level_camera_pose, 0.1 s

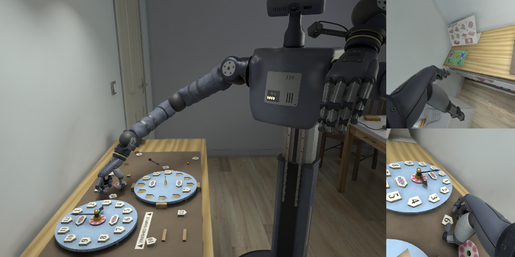R -333 567 959, 15 96 -26, -86 0 -51, 19, tips 17 23 107, 17 71 108, 6 44 74, -10 40 66, -21 39 59. L 274 151 514, 0 100 0, 66 0 75, 96, tips 15 12 123, 21 -106 124, 4 -106 125, -12 -107 122, -28 -104 102. Base. Camera 607, -1 30 95, 100 2 0
R417642490515596474414500449019t500500500i500500500m500500500r500500500l500500500 L568538378500600500566500575096t500500500i500500500m500500500r500500500l500500500 B500500500

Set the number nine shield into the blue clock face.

R417642490515596474414500450019i500501500
